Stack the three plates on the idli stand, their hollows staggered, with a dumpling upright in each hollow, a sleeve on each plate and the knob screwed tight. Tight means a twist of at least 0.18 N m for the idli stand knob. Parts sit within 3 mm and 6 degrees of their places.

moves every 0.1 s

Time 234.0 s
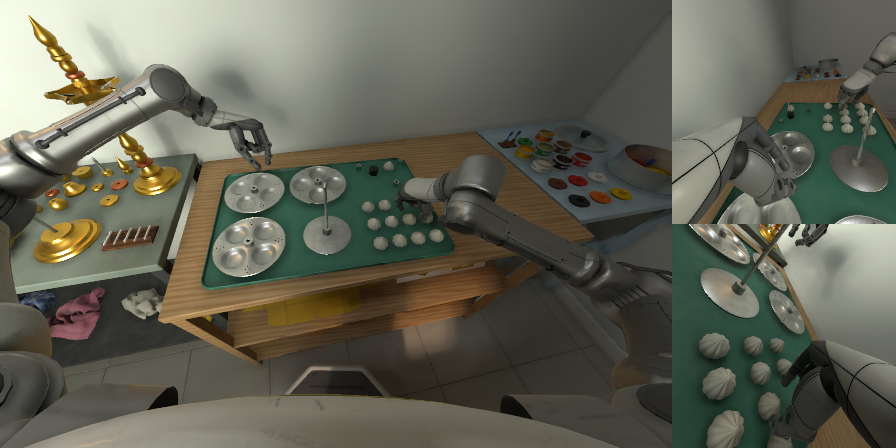C551 R560621357518597519427500568027t514521634i517581635m507547581r489543572e637596281 L456592375528591471428500430005t516464635i517435635m507453580r489457571e374559301

hold
hold
hold
hold
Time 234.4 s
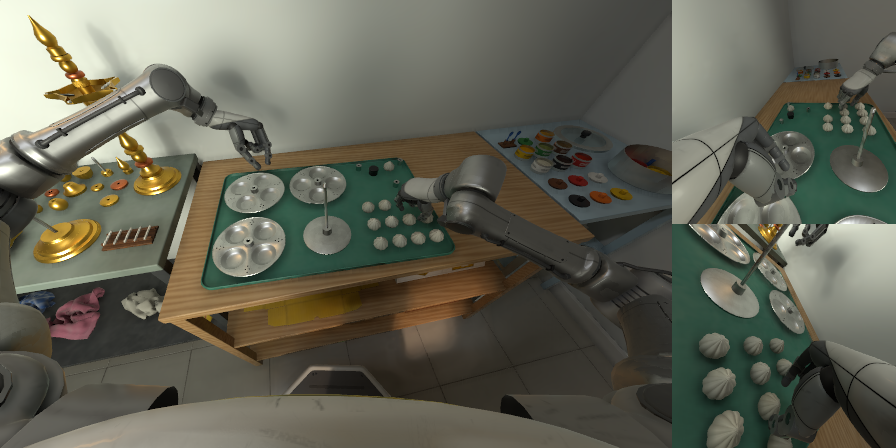C551 R560621357518597519427500568027t514521634i517581635m507547581r489543572e638596281 L456592375528591471428500430005t516464635i517435635m507453580r489457571e374559301

L497502501
L493507505t500502500i500498501
L486516511500498500500t499505500i499494501
L480524516500497500500t499508500i500491500
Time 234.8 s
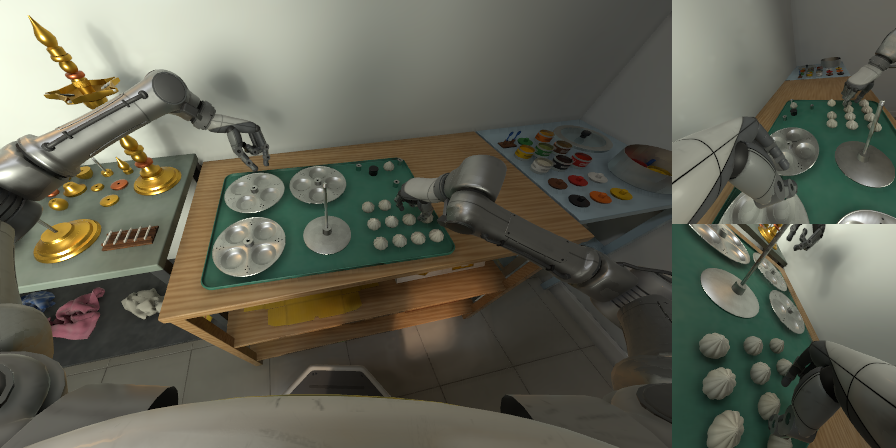C551 R560621357518597519427500568027t514521634i517581635m507547581r489543572e637596281 L452596379529591471429500429010t516468635i516431636m507453580r489457571e374561301

L475531520500496500500t498510500i499490500
L473535521501495500500
L472537520501495500500i500496500
L474536516501495501500
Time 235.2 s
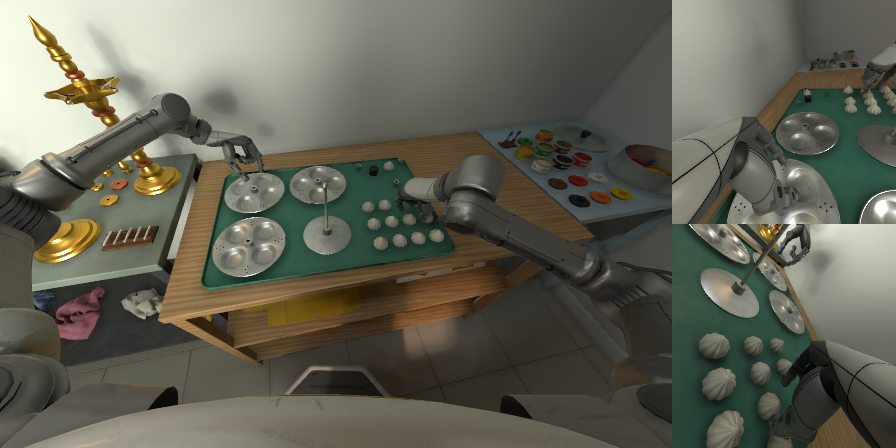C551 R560621357518597519427500568027t514521634i517581635m507547581r489543572e638596281 L441611387531591473434500425022t514476635i516423636m507453580r489457571e376567301

L479532512500496501500
L484526508500497501500
L490518505501498500500
L494510503501498500500
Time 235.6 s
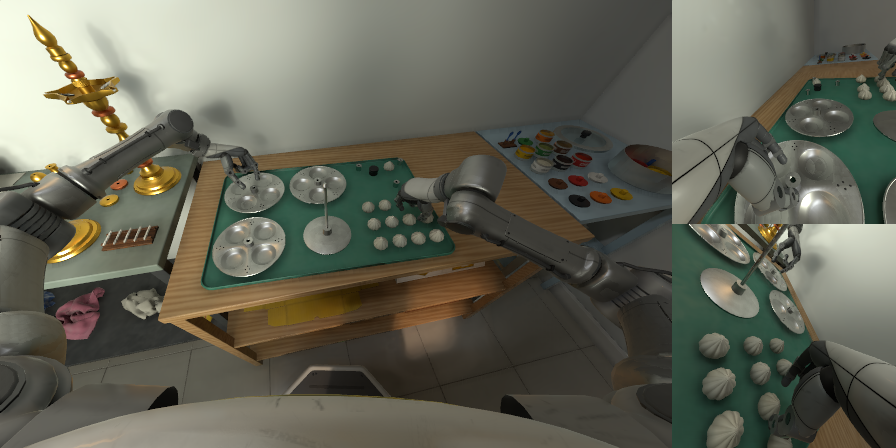C551 R560621357518597519427500568027t514521634i517581635m507547581r489543572e638596281 L435621391532591474437500422023t514476635i517422636m507453580r489457572e377573301

hold
L500500499
hold
hold
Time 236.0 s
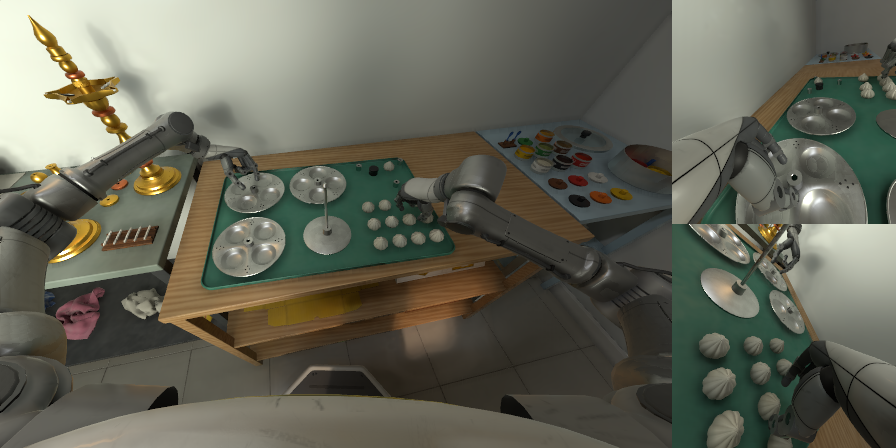C551 R560621357518597519427500568027t514521634i517581635m507547581r489543572e638596281 L435622391532591475438500422023t514476635i517422636m507453580r489457572e377573301

L501502498
L503506497
L504510496e502503501
L505511496
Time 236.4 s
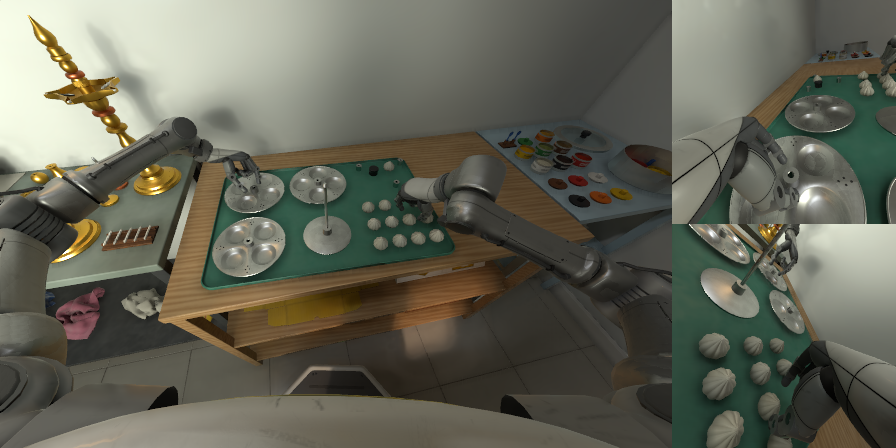C551 R560621357518597519427500568027t514521634i517581635m507547581r489543572e638596281 L436625390532591475438500422023t514476635i517422636m507453580r489457572e377574301

L504508496
L503505497
L501502498
hold
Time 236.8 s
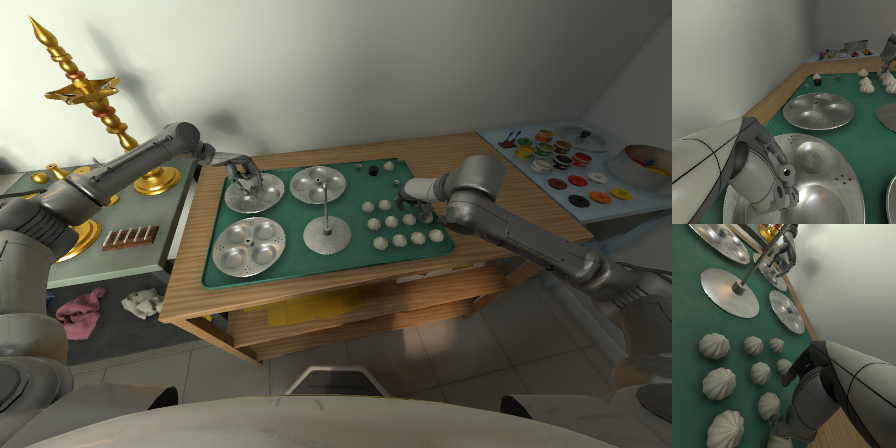C551 R560621357518597519427500568027t514521634i517581635m507547581r489543572e638596281 L437627390532591475438500422022t514476634i517422636m507453580r489457572e377575301

Lt501496500i500502500
Lt501493500i500506500
Li500509500
Lt501493500i500506500
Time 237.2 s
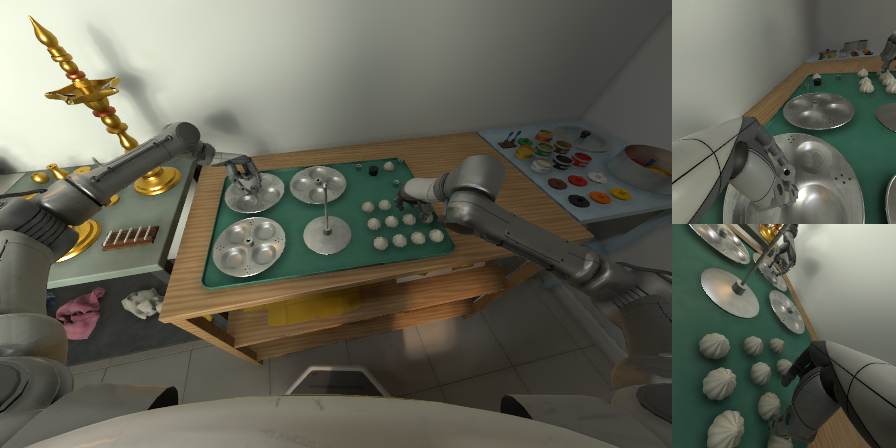C551 R560621357518597519427500568027t514521634i517581635m507547581r489543572e638596281 L437627390532591475438500422015t515471635i517429636m507453580r489457572e377575301

Lt501494500i500506500
Li500501500
Lt500497499i500504499
Lt501493497i501509497m500500498r500500498
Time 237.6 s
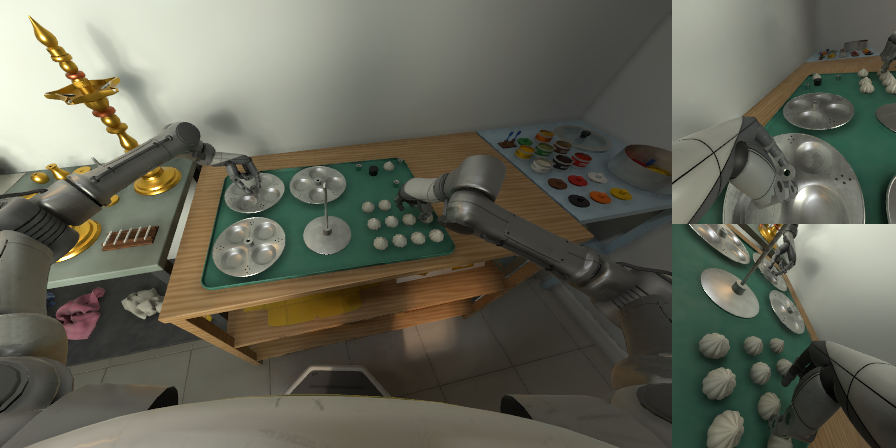C551 R560621357518597519427500568027t514521634i517581635m507547581r489543572e637596281 L437627390532591475438500422010t516468634i516431636m507453580r489457571e377575301

Lt501488496i502514496m500500496r500500497
Lt501487496i502515495r500500497
Lt501487497i502514496m500500497r500500497
Lt501487497m500500497r500500497
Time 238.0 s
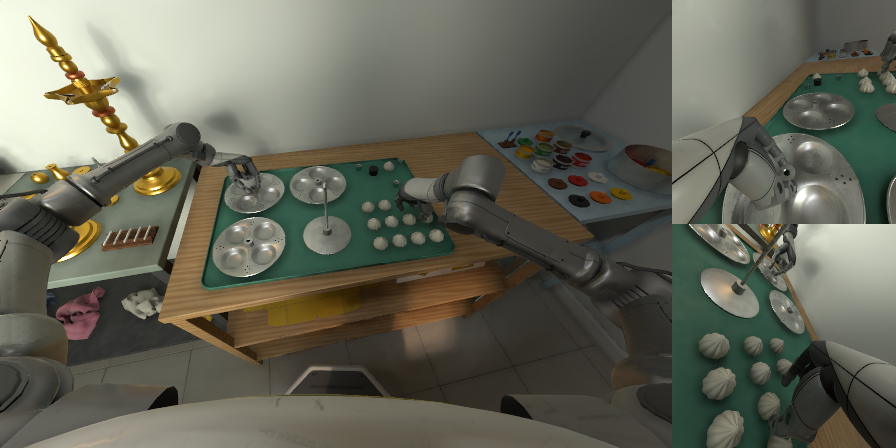C551 R560621357518597519427500568027t514521634i517581635m507547581r489543572e637596281 L437627390532591475438500422008t516466634i516432635m507453576r489456567e377575301

Lt501488497m500500497r500500497
Lt500488497m500500497r500500497
Lt500488497m500500497r500499497
L501499498t500488497m500500497r500499497
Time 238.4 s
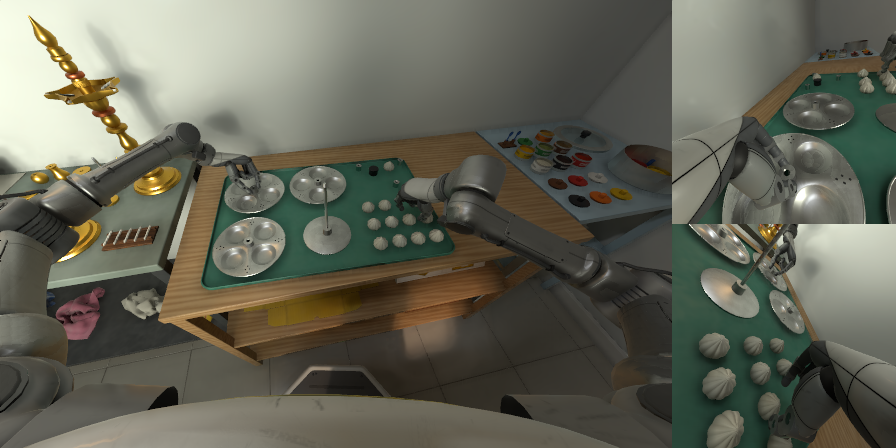C551 R560621357518597519427500568027t514521634i517581635m507547581r489543572e637596281 L437627390532591475438500422008t516466634i516432635m507453572r489456564e377575301

L501495497t500488496m500500497r500499497
L503490496t500488496m500500497r500499498
L506478493500501500500t500492497i501509497m500499497r500499498
L509468490500503500500t500495499i501505499r500498499
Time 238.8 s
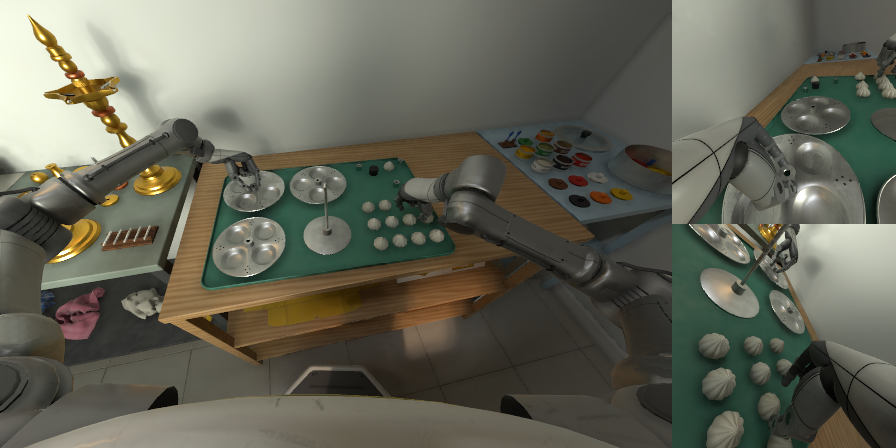C551 R560621357518597519427500568027t514521634i517581635m507547581r489543572e638596281 L438622388532591474437500422009t516467634i516432635m507452568r489454561e376574300

L514457486500504500500t500494499i501506499m499499500r500499500
L520452483500505500500t500492498i501508498
L525450481500505500500t500491498i501510497
L529451480500506500500t501490497i502511496e500478505
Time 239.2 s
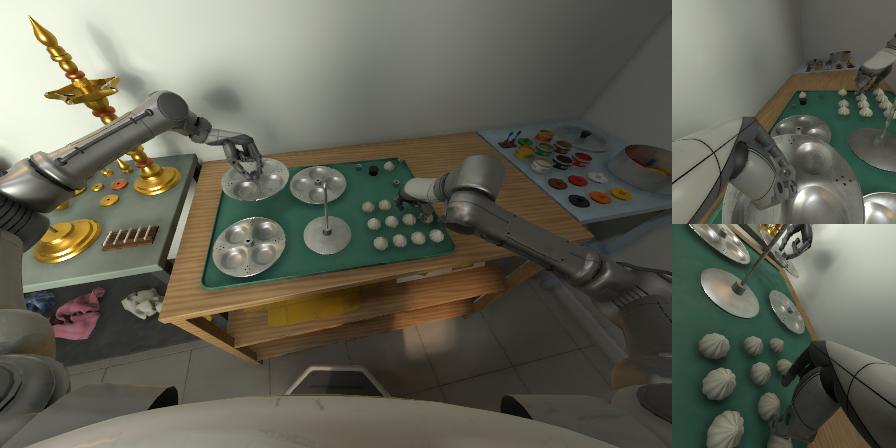C551 R560621357518597519427500568027t514521634i517581635m507547581r489543572e638596281 L447603381529592473432500427009t516467634i516432635m507451568r489454561e374566299

L531453479500506500500t501488497i502512496m500500499r500500499e502478507
L534455477500506500500t501486496i502513496
L537459476499506500500t501486496
L539461475499506499500t501486496
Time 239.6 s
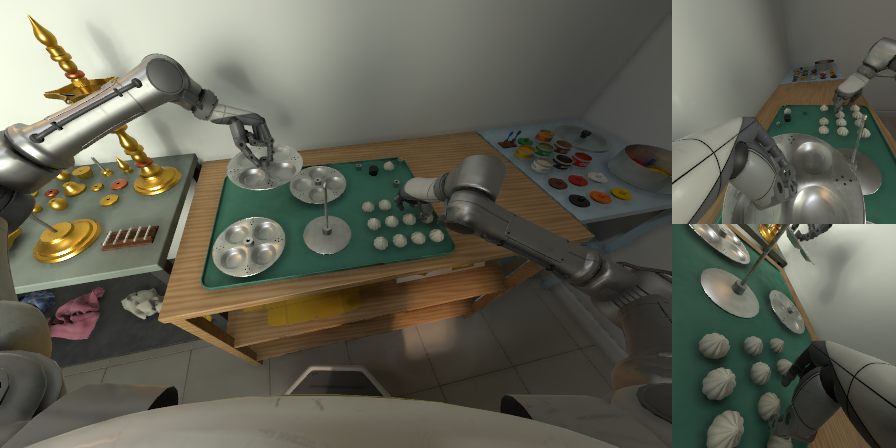C551 R560621357518597519427500568027t514521634i517581635m507547581r489543572e638596281 L461586372526592470426500433009t516467634i517433635m507452567r489454560e375557302

L541464474500506499500t501487496
L542468472500505499500t501487496
L545474470500505499500t501487496
L546480469500506500500t500487496
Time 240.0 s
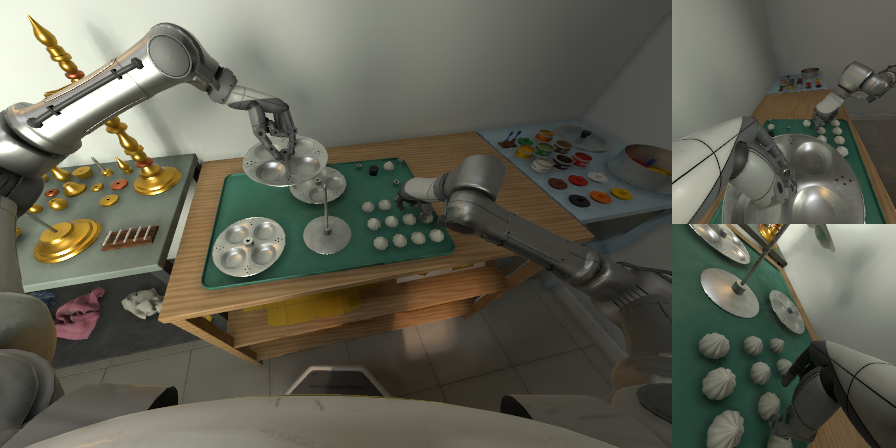C551 R560621357518597519427500568027t514521634i517581635m507547581r489543572e637596281 L478574361525592469421500439009t516467634i516432635m507452567r489454560e379553307

L546489470499506500500t500487496e520495519
L544498471499505499500t500487496e519500517
L537505475500504499500t500487496e517504514
L528508480500503499500t500487496
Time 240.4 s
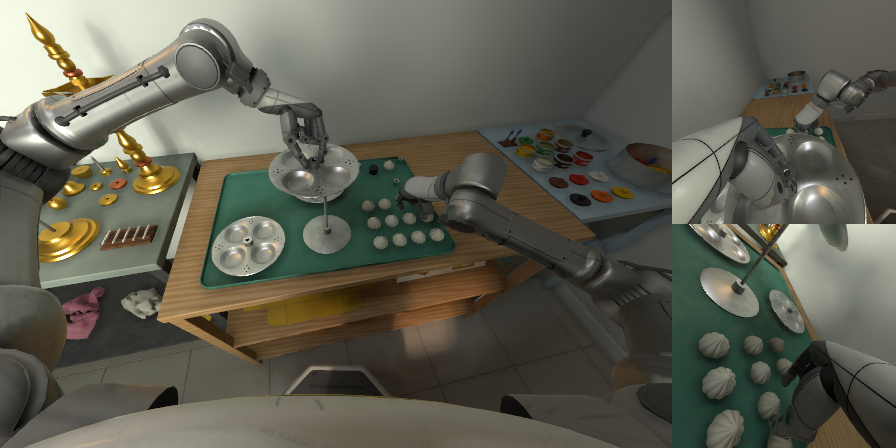C551 R560621357518597519427500568027t514521634i517581635m507547581r489543572e637596281 L495574350522592467417500444009t516466634i516432635m507452567r489454560e386552313

L518508486500502499500t500487496
L510507491500502500500t500487496
L504502497t500487496
Lt500487496
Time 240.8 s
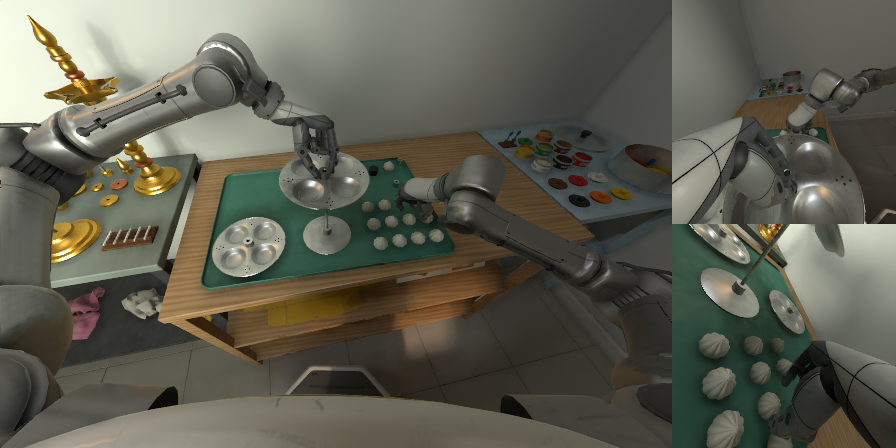C551 R560621357518597519427500568027t514521634i517581635m507547581r489543572e637596281 L499577347521592466416500446009t516466634i516432635m507452567r489454560e389554316

Lt500487496
Lt500487496
Lt500487496
Lt500487496
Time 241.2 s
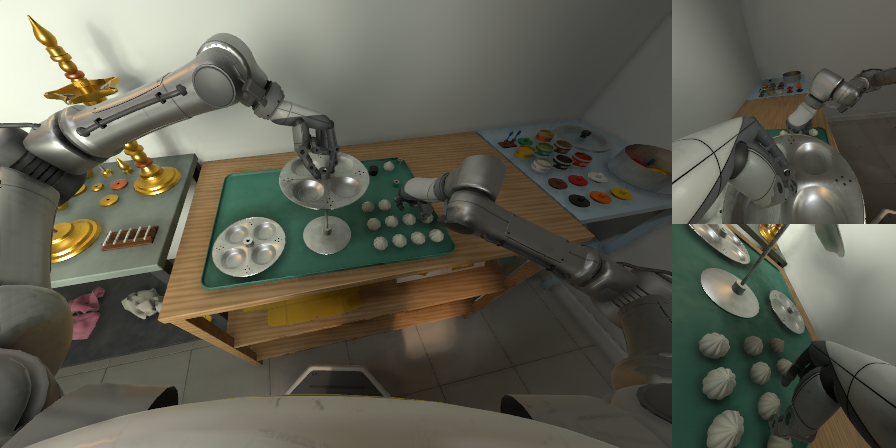C551 R560621357518597519427500568027t514521634i517581635m507547581r489543572e637596281 L499576347521592466416500446009t516466634i516432635m507452567r489454560e389554316

Lt500487497
L499499498t500487497
Lt500487496
L499499499t500487496
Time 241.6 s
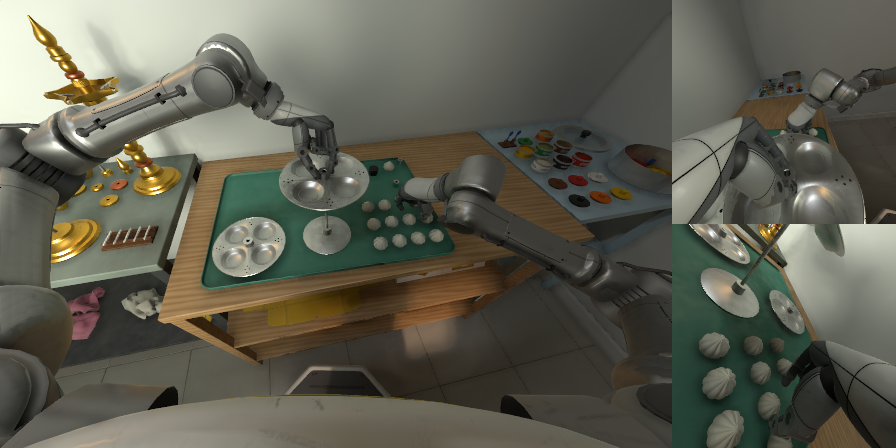C551 R560621357518597519427500568027t514521634i517581635m507547581r489543572e637596281 L499577347521592466416500446009t516467634i516432635m507452567r489454560e389554316

Lt500487496
Lt500487496
R500501500 L500501499t500487496
R501505501 L499504499t500487496
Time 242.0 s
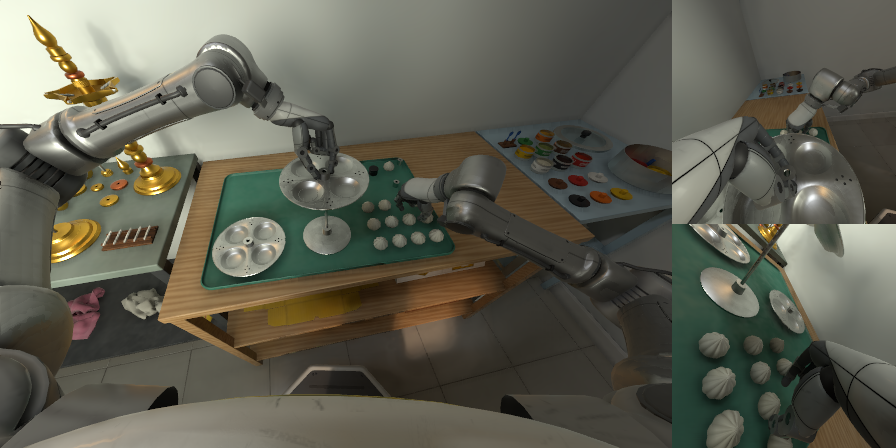C551 R560622357518597519427500568027t514521634i517581635m507547581r489543572e637596281 L499577347521592466416500446009t516467634i516432635m507452567r489454560e389554316

R502509502 L499507499t500487496
R502513503 L499509500t500487496
R502513502 L499512499t500487496
R501509501 L499515499t500487496
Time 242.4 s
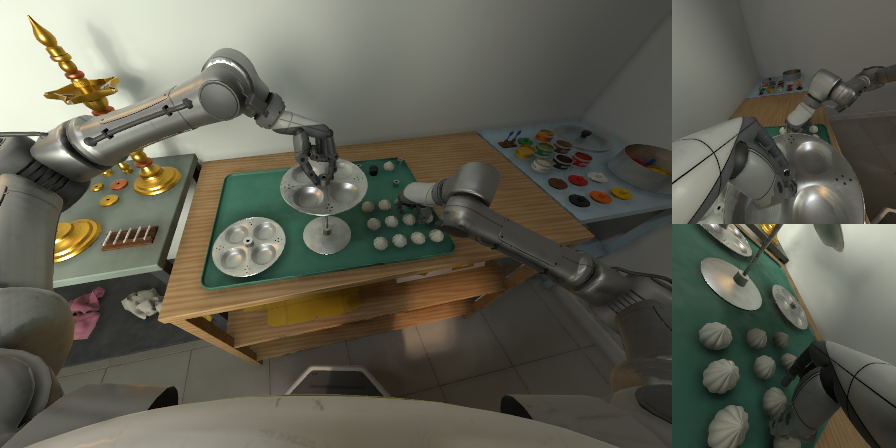C551 R561627359518597518427500569027t514521634i517581635m507547581r489543572e637599279 L499582347521592466416500446009t516466634i516432635m507452567r489454560e388557315

R500505500t501503500i500497500 L500522499t500487496
R500502499t501507500i500493500 L500531499t500487496
R500501499t502510500i500490500 L500539499500499499500t500487496
Rt500503500i500497500m500500499r500500499 L499542499t500487496
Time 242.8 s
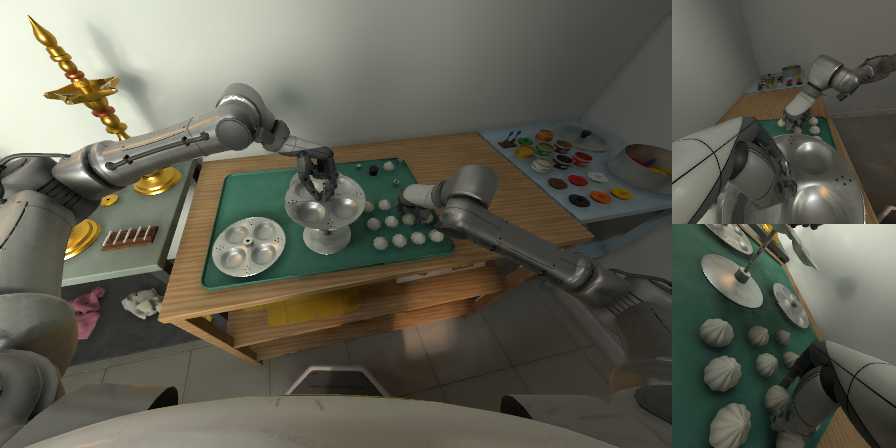C551 R561628359518597519427500568018t515527634i516575636m507547580r489543572e637599279 L499596347522591466416500446009t516466634i516432635m507452567r489454560e388564314

Rt500506499i500494499m500500497r500500497 L499542499t500487496
Rt500506498m500500496 L499541499t500487496
Rt501508498i501492498r500500497 L500537499t500487496
Rt500507499m500500497r500500497 L500531499t500487496
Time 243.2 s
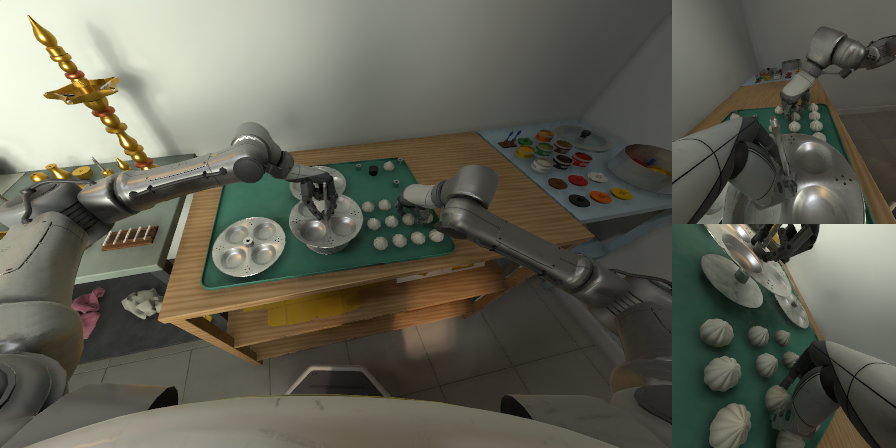C551 R561628359518597519427500568016t515528634i517574635m507547576r489543568e637599279 L499612348522591466416500446009t516466634i516432635m507452567r489454560e388575311

Rt500507499m500500497r500500497 L500522499t500487496
Rt500507499m500500497r500500497 L499514499t500487496
Rt500507499m500500497r500501497 L499508499t500494498i501507498
L500504499t500500501i500501500
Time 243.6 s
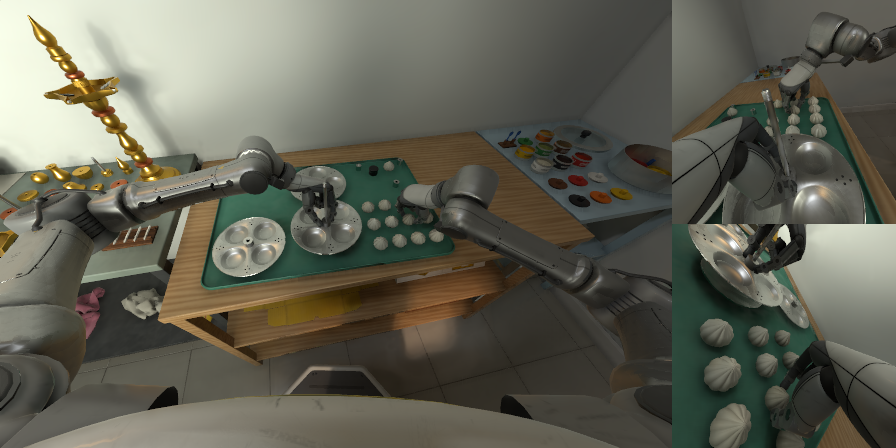C551 R561628359518597519427500568016t515528634i517573635m507547573r489544564e637599279 L499618348523591466416500445009t516467634i516432635m507452567r489454560e388579310

Rt500506499m500500497r500501498 L500501499t500501500i500499500
hold
Rt500506499m500501498r500501499 Lt500501500i500499500
Rt500506499r500501499 Lt500502500i500499500
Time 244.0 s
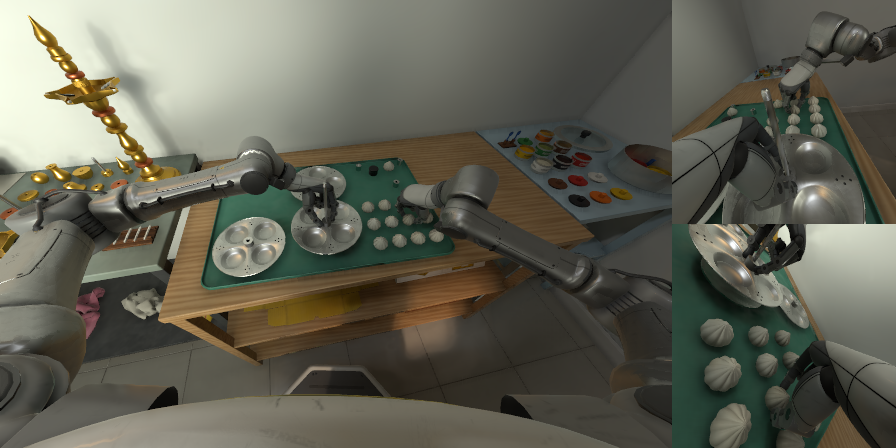C551 R561628359518597519427500568015t515529634i517573635m507547570r489545562e637599279 L499618348523591466416500445011t516468634i516430636m507452567r489454560e388579310

Rt500506499 Lt499506500i500495500m500500501r500500501
Rt500506499 Lt499508500i500494500m500500502r500502505
Rt500506499 Lt499509500m500501508r500503507
R499499499t500506499 Lt499508500m500500506r500503507
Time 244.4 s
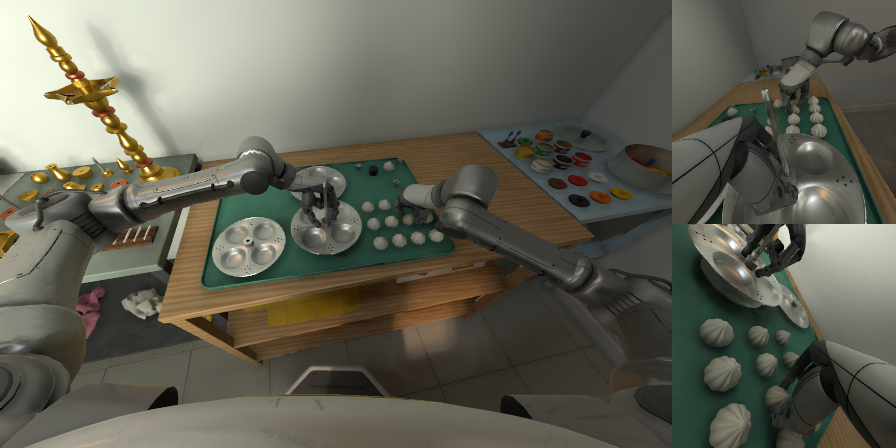C551 R561628359518597519427500568015t515529634i517573635m507548570r489546562e637599279 L499618348522591466416500445019t515474633i516424636m507452573r489456566e388579310

Rt500506499i501493499 Lm500500507r500501506
Rt499506499 Lt499505501m500500502r500500504
Rt499506498i500493499 Lm500500502
Rt499506499 Lt500503501m500500502
